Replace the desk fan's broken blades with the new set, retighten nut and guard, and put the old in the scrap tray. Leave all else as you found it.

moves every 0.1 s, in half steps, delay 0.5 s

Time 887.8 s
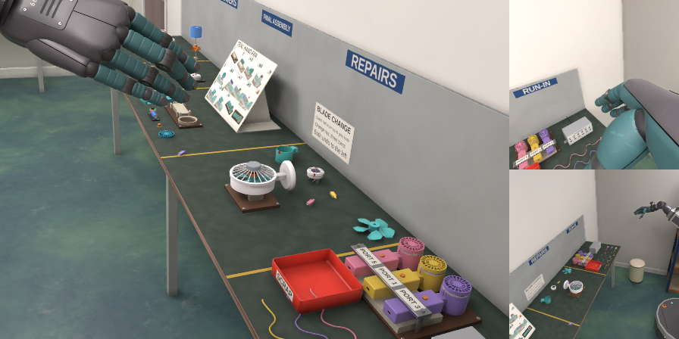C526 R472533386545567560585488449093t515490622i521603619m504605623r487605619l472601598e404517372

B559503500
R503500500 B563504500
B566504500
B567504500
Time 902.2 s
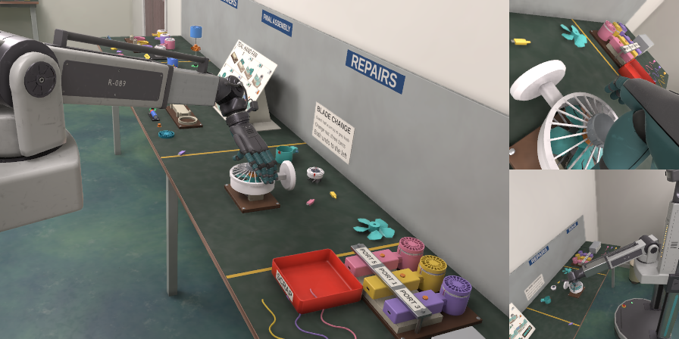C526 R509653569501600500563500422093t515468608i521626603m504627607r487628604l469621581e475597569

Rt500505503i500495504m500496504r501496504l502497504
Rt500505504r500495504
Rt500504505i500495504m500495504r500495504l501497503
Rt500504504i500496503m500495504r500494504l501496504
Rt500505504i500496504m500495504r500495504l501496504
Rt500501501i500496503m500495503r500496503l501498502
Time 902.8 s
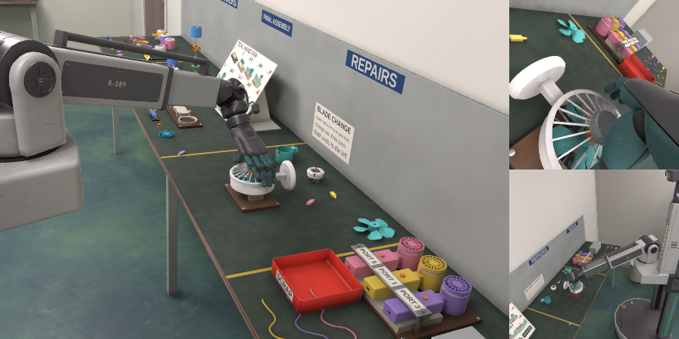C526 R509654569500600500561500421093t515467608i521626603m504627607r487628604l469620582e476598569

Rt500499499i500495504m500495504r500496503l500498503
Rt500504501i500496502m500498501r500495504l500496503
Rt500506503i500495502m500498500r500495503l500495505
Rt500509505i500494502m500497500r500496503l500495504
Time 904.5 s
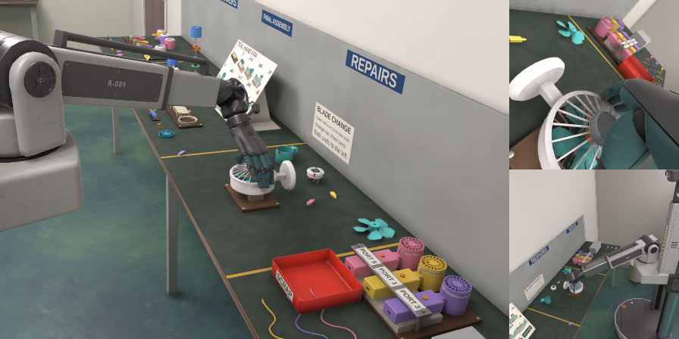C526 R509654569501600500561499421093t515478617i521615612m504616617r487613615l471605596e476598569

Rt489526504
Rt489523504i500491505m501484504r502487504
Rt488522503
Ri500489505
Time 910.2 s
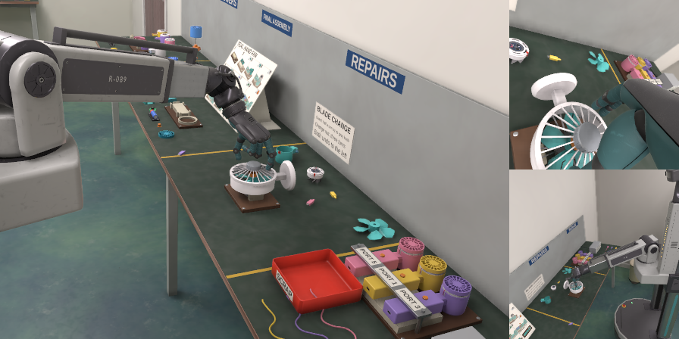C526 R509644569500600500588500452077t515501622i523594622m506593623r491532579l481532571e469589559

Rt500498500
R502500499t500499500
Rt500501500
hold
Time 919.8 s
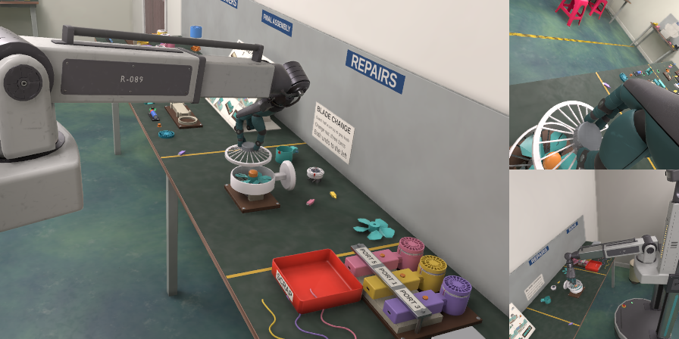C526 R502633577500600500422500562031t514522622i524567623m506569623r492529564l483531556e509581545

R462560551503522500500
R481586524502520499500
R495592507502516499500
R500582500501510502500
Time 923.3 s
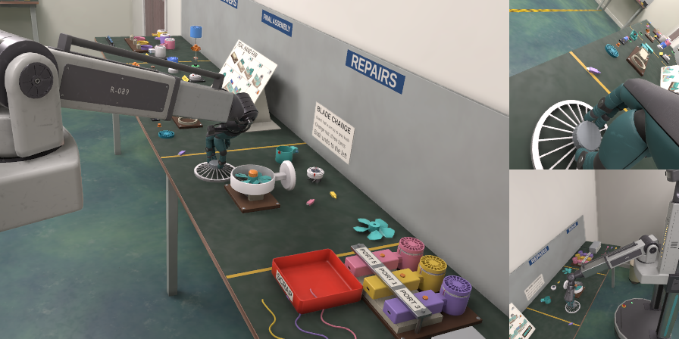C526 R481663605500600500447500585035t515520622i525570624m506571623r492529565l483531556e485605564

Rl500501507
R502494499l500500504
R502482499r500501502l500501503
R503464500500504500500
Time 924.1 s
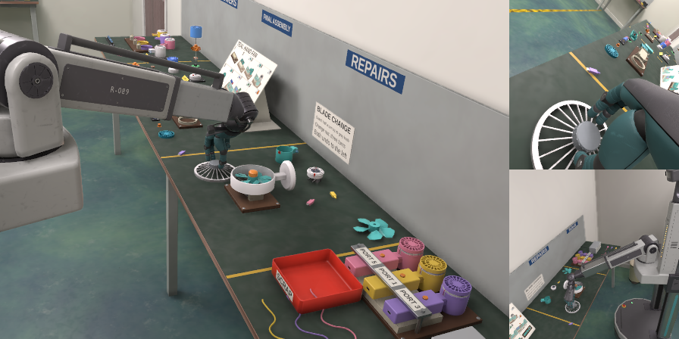C526 R481662604500600500447500585047t515516622i524579623m506578623r491531577l482532569e484605564

R528438465500560500500
R541460449502562499500
R547482441502562499500
R550496436500560500500
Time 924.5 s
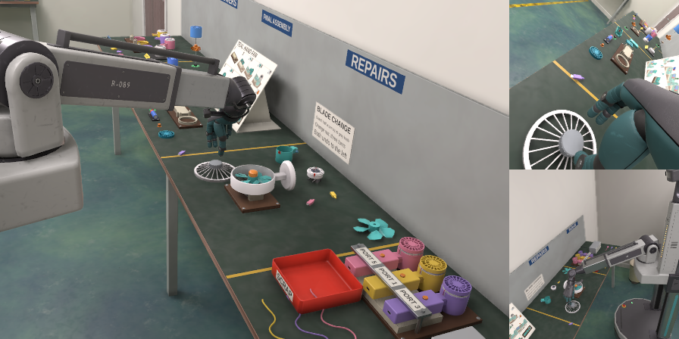C526 R481649604500600500461500592047t515516622i524579623m506578623r492532578l482533570e482595562

R552502434500560500500
R552502432500560500500
R554502430499560498500
R555502432499558498500
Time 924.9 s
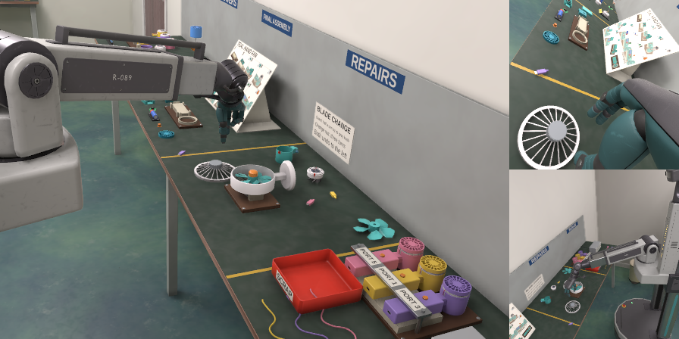C526 R487637596500600500506500600047t515516622i524579623m506578623r492532578l482533570e475583551

R549506437499550498500
R541512449499536498500
R526522469
R514522485497504500500
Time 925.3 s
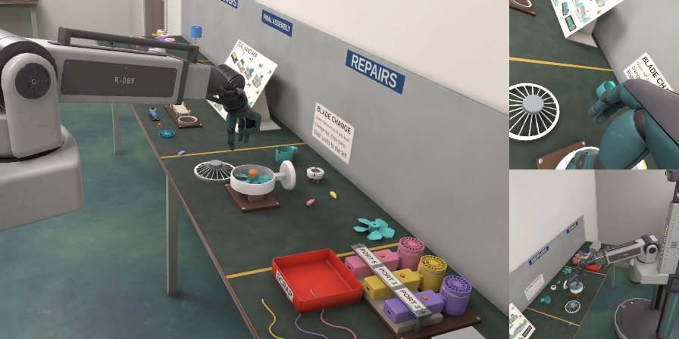C526 R498637582499600501550500587047t515516622i524579623m506578623r492532578l482533570e473583539

R505514493
hold
hold
R503500500
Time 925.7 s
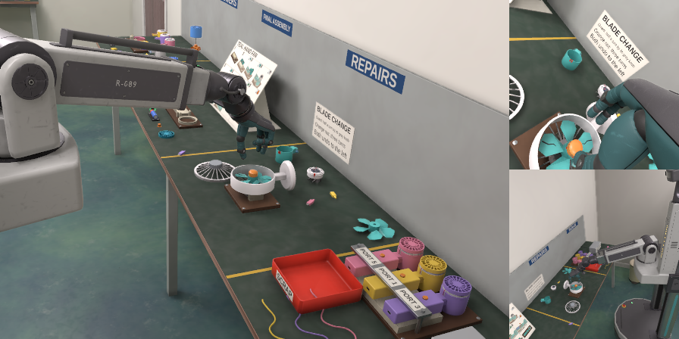C526 R508638570500600501575499567047t515516622i524579623m506578623r492532578l482533570e473583531

R503502500500508500500t500502500i500497500m500496500
R502504499500522500500t500504500i500495500m500495500
R500508500500542500500m500495500
R500510500500570500500i500495500m500496500
R501512502500588500500t500503500i500496500m500497500
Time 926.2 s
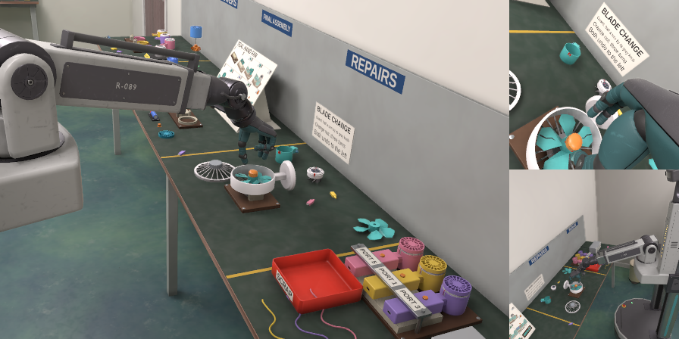C526 R508641569500600500575500566047t515516622i524579623m506578623r492532578l482533570e473585530

R501512502499594498500t500503500
R503512500499594498500t500504500
R503512500500594500500t500506499i499498500m500496499r500499499l501500500
R503512500498594501500t500500501i500501500m499500500r500500499
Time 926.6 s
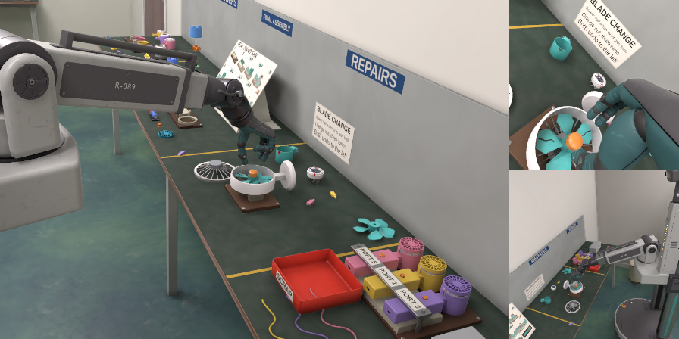C526 R508642569500600500585500552040t515519622i524575623m506574623r492532578l482533570e471586533

R503514500498596501500t500502500i499500500m500499500
R503514500498596501500t500499500i501500500m500502500l500500501
R503514500498596501500
R502514499497594503500m500501500
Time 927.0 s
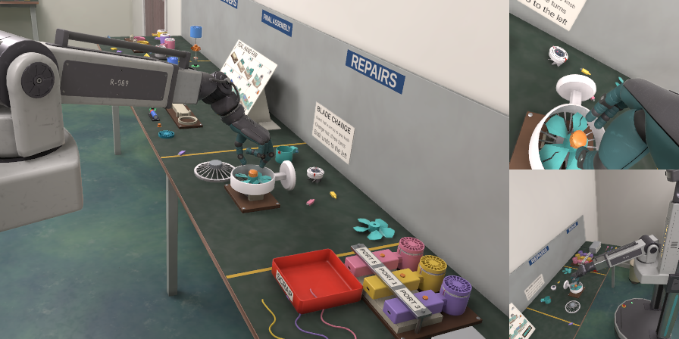C526 R508644569500600501599500487033t515522622i524571623m506571623r492532578l482533570e467589549

R502514499498596504500
R502512499500596503500i499500500
R503512500500594503500
R501510502500576503500
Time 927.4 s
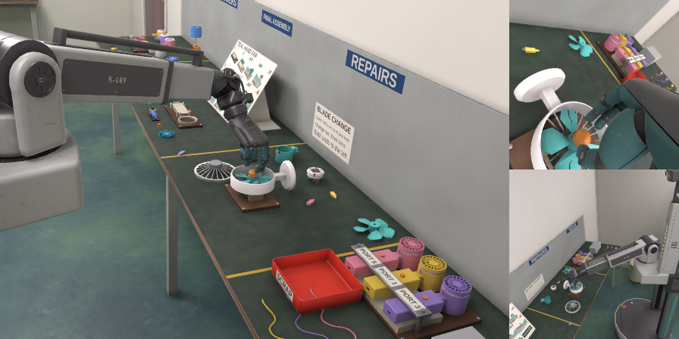C526 R508647569501600501566500425030t515525622i523571623m506570623r492532578l482532570e474592566

R502506499500540503500
hold
hold
hold
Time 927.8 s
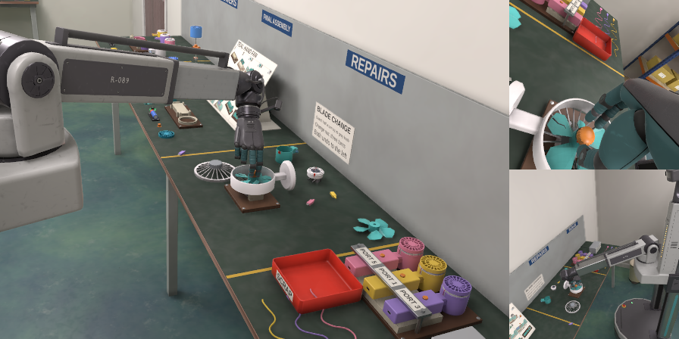C526 R508650569501600500501500400031t515524622i524570623m506571623r492532578l482532570e490595577

Rt500502500i500499500m500497500
Rt500504500i500497500m500495500
hold
Rt500504500i500497500m500495500
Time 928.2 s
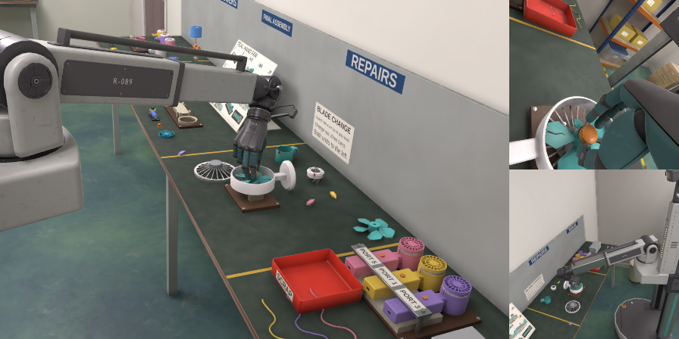C526 R508651569501600500466500406031t515524622i523570623m506571623r492532578l482532570e499596577

Rt500503500i500497500m500495500
Rt500503500i500497500m500495500
Rt500504500i500497500m500495500
Rt500499500i500496500m500500499
R503500500m500501499
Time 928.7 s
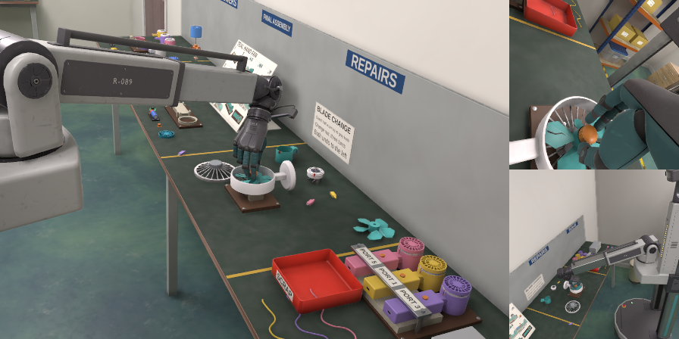C526 R508651569500600500466500406024t515528622i523568623m506566623r492532578l482532570e499596577

Ri500496500
Rt501511497i500496499m500493498r500499499l501500499
Rt502522493i499490498m499487496r500499496l501499497
Rt504531486i498485495m499483493l502499496
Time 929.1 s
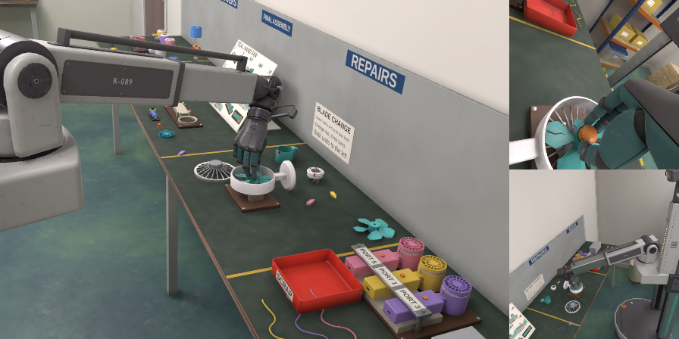C526 R508651569500600500466500406019t515530622i523564623m506563624r492532578l482532570e499596577

Rt502524490i498487496m499486494r500499496l502499496
Rt502521492i498489497m500488495r500499496l502500496
Rr500499496l501499496
Rr500499496l501499496
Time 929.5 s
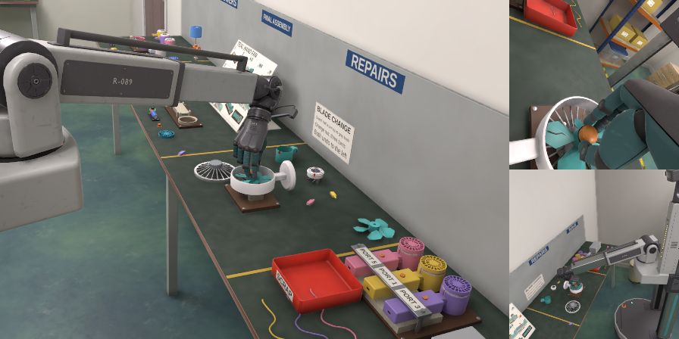C526 R508651569500600500466500406017t515531621i524563623m506563623r492531578l482532570e499596577

Rt502521491r500499496l501499496
Rr500499496
Rr500499496l500500498
Rr500499496l500501498
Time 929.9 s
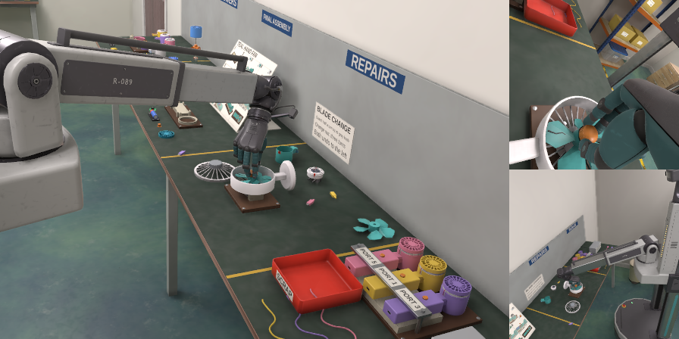C526 R508651569500600500466500406015t516532622i524562623m506562623r492530573l483531564e499596578

hold
R502498499500498500500r500500496l500501499
R502498499500492500500
R502498499500484500500
R502498499500476500500
R502498499500470500500
R502498499500464500500
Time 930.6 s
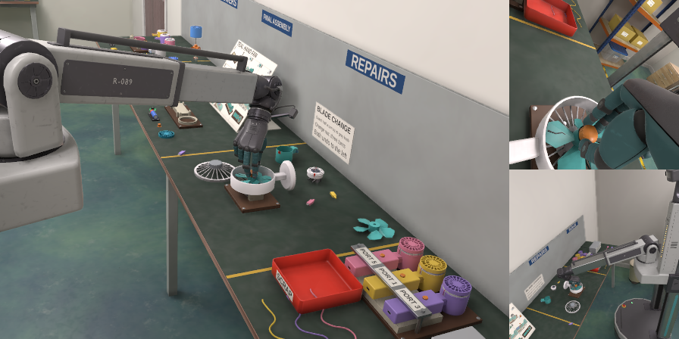C526 R508651569500600500466500406015t516532621i524562623m506562623r492528567l483530558e499596578

R502498499500460500500
R502498499500458500500
R503498500500460500500
R503498500502460499500
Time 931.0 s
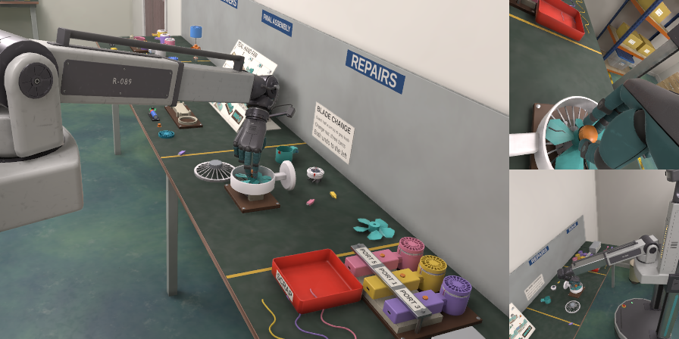C526 R508651569500600499477499403015t516532622i524562623m506562623r492528565l483531557e496596578

R502498499502468499500
R502498499500484500500t502522491m499486494r500501498l501500500
hold
hold
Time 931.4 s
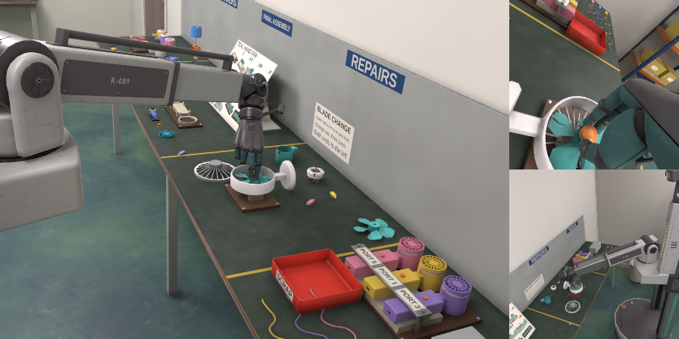C526 R508651569500600499506499400015t516532622i524562623m506562623r492528565l483531557e489596577

R503498500501472502500m500487494
R503498500501442502500t501519492i498491497m500489495r499500498
R500498500502420499500t501518493
R500498500502406499500t501517494i498492498m500490496
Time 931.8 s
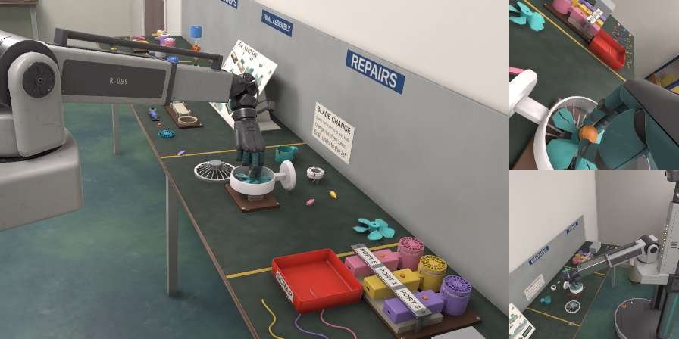C526 R508651569500600499528499404015t516532622i524562623m506562623r492529565l483531557e483596575

R500498500500400500500m500489495
R502498499500400500500
R502498499501400502500t501516494i499492498m500490495
R500498500503400500500t501515494i499493498
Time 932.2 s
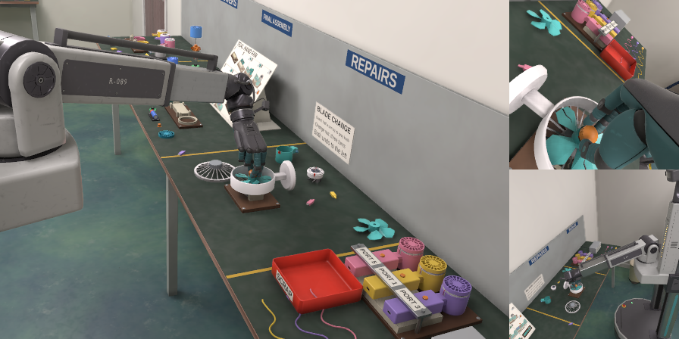C526 R508651569499600500547500412015t515532621i524562623m506562623r492529564l483531557e479596572

R500498500503400500500t501515495m499490496
R500498500503400500500t502514495m499490496
R502498499503408500500
R503498497503414500500
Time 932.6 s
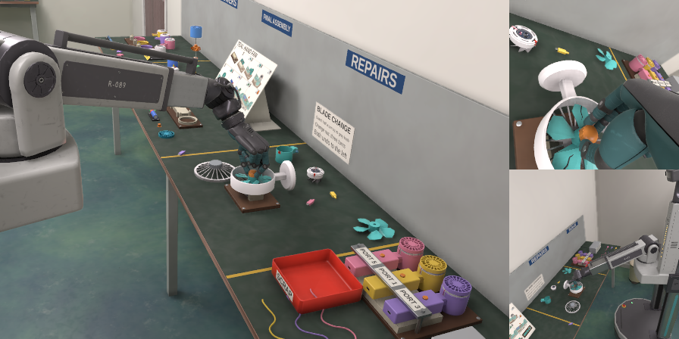C526 R509651569500600499594500466016t515531622i523562623m506562623r492529564l483531556e468595555

R503498497500416500500
R504498499500418500500
R503500500501414502500t500513495
R502500499500406503500
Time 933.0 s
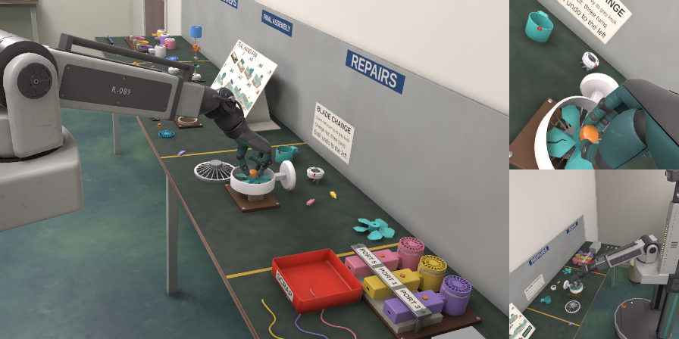C526 R508651569500600499591501540016t514532621i524562623m506563623r492529564l483531556e470594537

R502500499500400503500i499494498
R503500500500398503500m500492497
R503500500500398503500
R502500499498398504500
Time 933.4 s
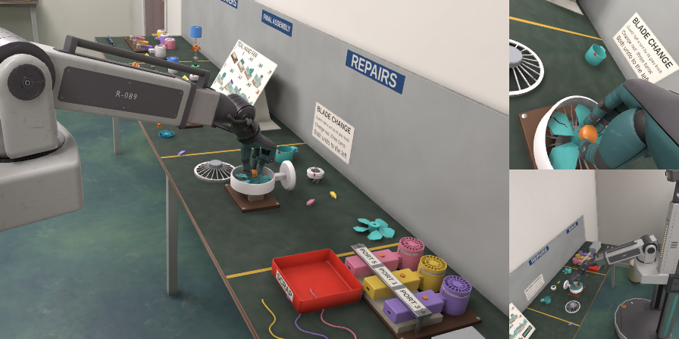C526 R508651569501600499549501587016t516531622i524563623m506562623r492529564l483531556e480594527

R502500499498398504500
R501500502498398504500
R500500500497396503500
R502500499497396503500
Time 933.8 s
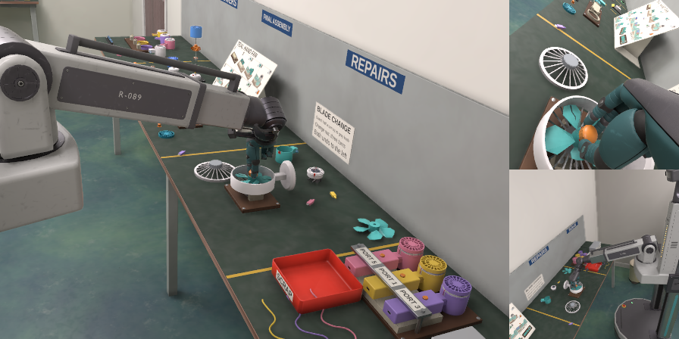C526 R508651569502600500479501598016t516531622i524562622m506561623r492529564l483531556e498595528

R502500499497398503500
R503500500496398501500
R503500500496410501500t498514495i499494499
R502500499496450501500
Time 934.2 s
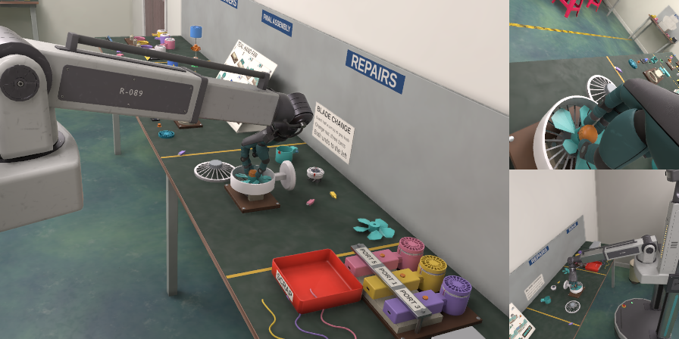C526 R508651569501600501418500557016t516531621i524562622m506561623r492529564l483531556e514596541

R502500499497484500500
hold
hold
R502498499t499509497i499496499m500494497r500500499
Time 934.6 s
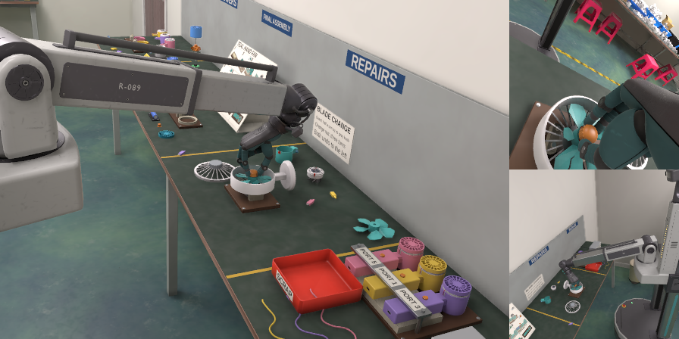C526 R508651569500600502401501484016t516531621i524563622m506561623r492529564l483531556e517596560

R502496499t500502500i500499500m500499500r500500499l500500501
R502498499498506501500t500499500i500501500m500501500r499500500l499500500
R502498499498516501500r499500500l501500500
R502498499500538500500i500501500m500501500r500500499l501500500
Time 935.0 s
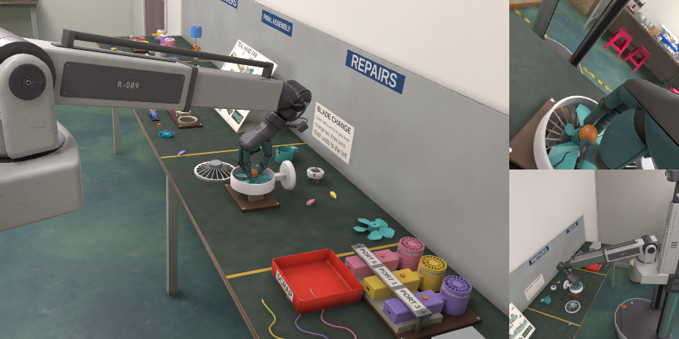C526 R508651569500600501407500462016t515531621i524563623m506562623r492529564l483531556e515596566

R502500499502560499500t500499500i500501500r501500500l501500500
R502500499500580500500t500497500i500504500m500503500
R502500499500596500500t500496500i500504500m500504500
R502500499500604500500t500497500i500503500m500503499l500500501
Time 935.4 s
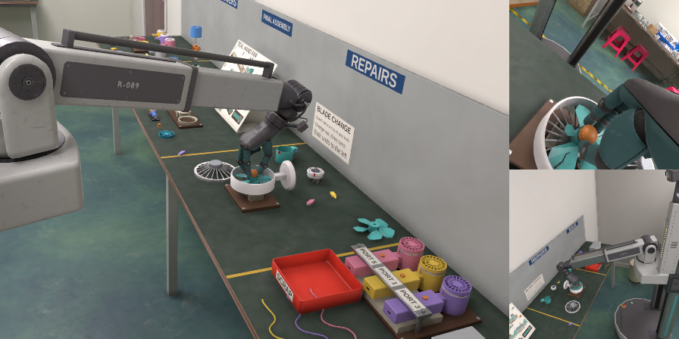C526 R508651569500600500406500465019t515530622i524564623m506563623r492529564l482531556e516596566

R500498497502606499500t500499500m500503499r499501505l500500506
R500498497502606499500i500501500m500502500r499501506l500499507
R502500499502604499500l500501507
R502500499502604499500r500500506l500501504
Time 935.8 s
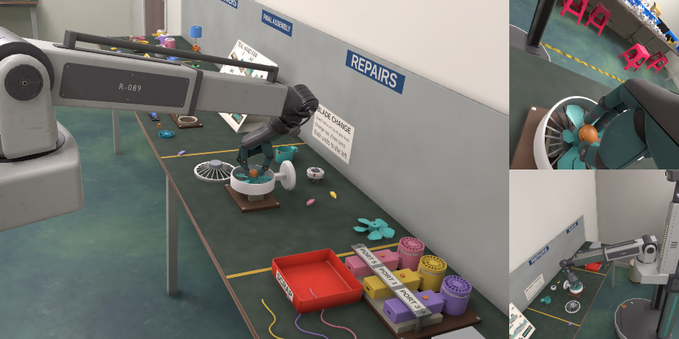C526 R509651569500600499401500514023t515528622i524566623m506566623r493529564l483531556e518596556

R502500499502606499500r500500505l500501503
R499500498502606499500r500500505
R499498498502602496500r499502504l500501506
R500498500502596496500
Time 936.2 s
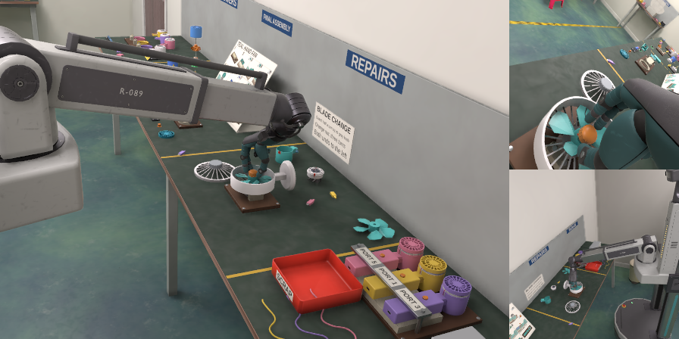C526 R509651569500600499440501580028t515526622i524569623m506569623r492530570l483530562e511595537

R500500500500588497500
R500500500499584498500i500501500l500501502
R498500501500582497500
R500500503500584497500
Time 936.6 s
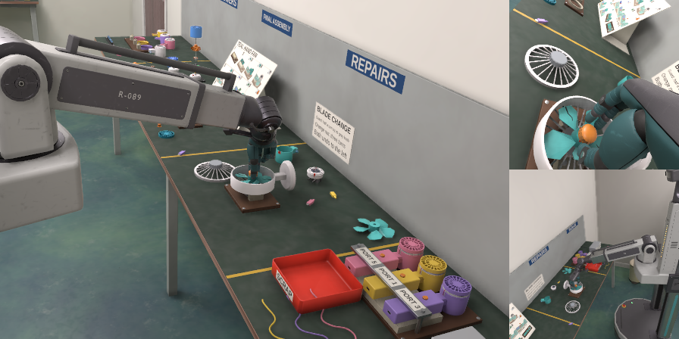C526 R509651569498600499515501599028t515526622i524569623m506570623r492530576l482531565e493594527

R501500502499592498500
R503500503497602497500
R504498502497604497500
R504498502497604497500
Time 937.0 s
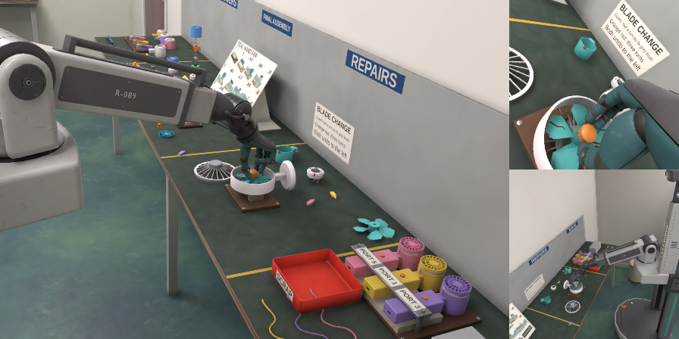C526 R508651568498600500573502568028t515526622i524569623m506570623r491532578l482532570e477593529

R503500500497606500500
R503502500497606500500
R503500500497604500500
R502500499497606500500
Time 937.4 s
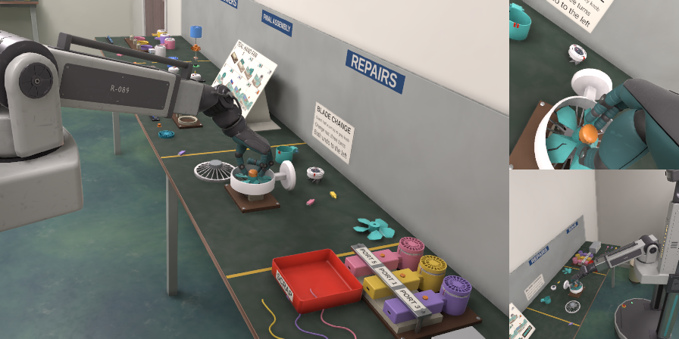C526 R508651569499600501600501504029t515526622i524570623m506570623r491532579l482532570e468594542

R502502499498606501500
R503500500498606501500
R503500500497606503500
R504500499497598503500
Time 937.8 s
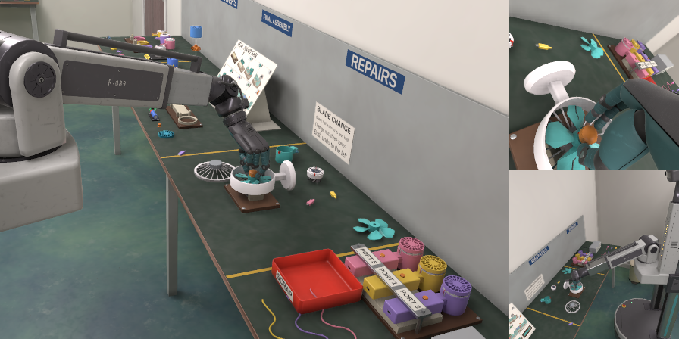C526 R508651569500600501573501432029t515526622i524570623m506570623r491532579l482532570e471595562

R503500497500560503500
R502500499500522503500
hold
hold
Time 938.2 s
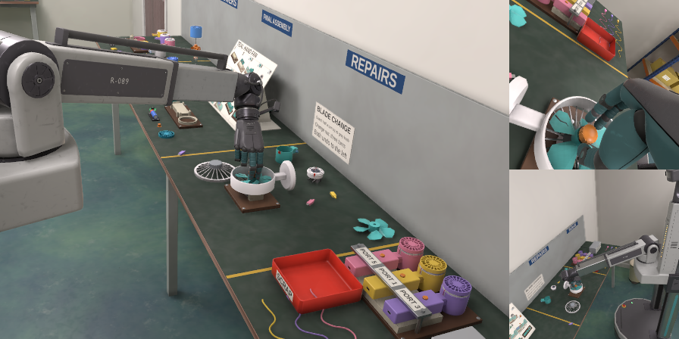C526 R508651569501600501503501400029t515526622i524570623m506570623r491532579l482532570e487596576

Rt500501500m500498500
Rt500504500i500496500m500494500
hold
Rt500504500m500494500
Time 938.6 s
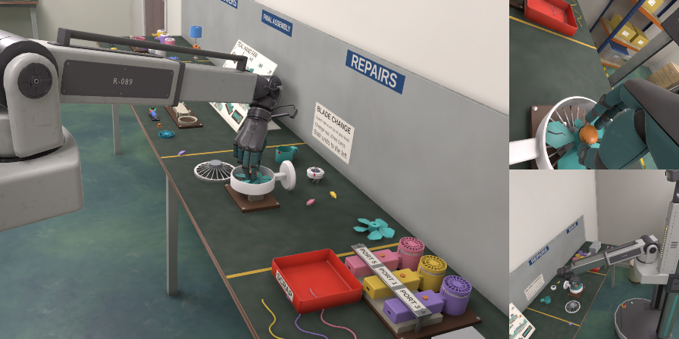C526 R509651569500600500466500406029t515526622i524570623m506570623r491532579l482532570e499596577

Rt500504500i500496500m500494500
Rt500501500i500496500m500499499
Rt500499500i500496500m500500499
Ri500496499
Rt500502499i499500500m500497499
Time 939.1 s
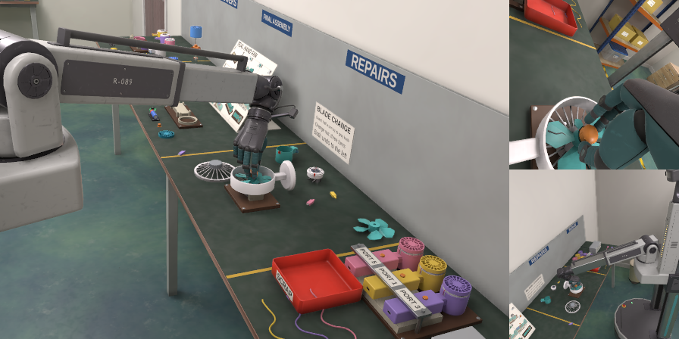C526 R509651569500600500466500406021t515529622i524567623m506565623r491532579l482532570e499596577

Rt501508498i499497499m500495498r500499497l500500499
Rt501511497i499496499m500493498r500499496l501499496
Ri499495499
R502498499500498500500r500499496l502499496
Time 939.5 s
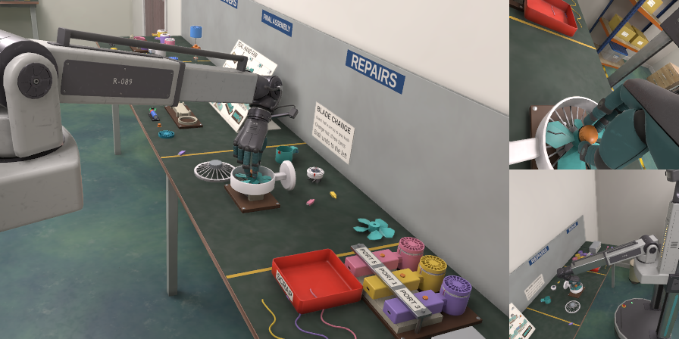C526 R509651569500600500467500406019t515529622i524563623m506564623r491532579l482532570e499596577

R502498499500484500500r500499496l501500496
R502498499500464500500r500499496l501500496
R502498499500434500500r500499496l501499496
R502498499500406500500t500510497r500499496l501500496
R502498499500394500500t500511497i499495499m500493498r500499496l500500496
R500498500500392500500t500512496i499494499m500493497r500499496
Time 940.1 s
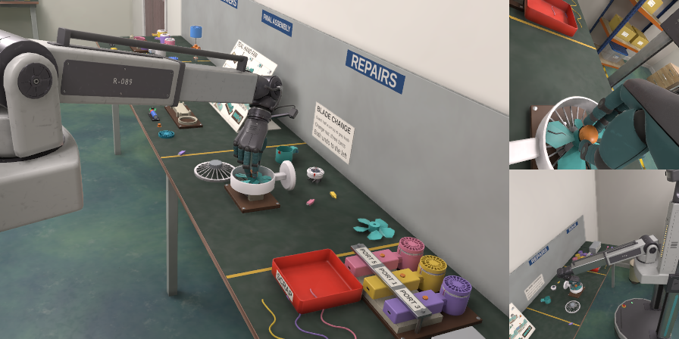C526 R509651569500600500467500406017t515531622i524563623m506563623r491531575l483531566e499596577

R500498500502392499500t501513496r500500496l500500498
R502498499502392499500r500500496
R502498499502390499500t500513496m499493497r500500496
R502498499502392499500r500500496
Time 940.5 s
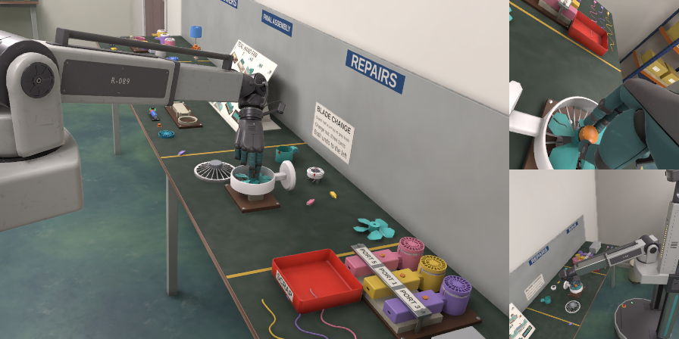C526 R509651569499600500513500401017t515531622i523562623m506563623r491529571l484531560e488596576

R502496499503392500500
R499498498503394500500
R500498497503402500500
R500498497503410500500
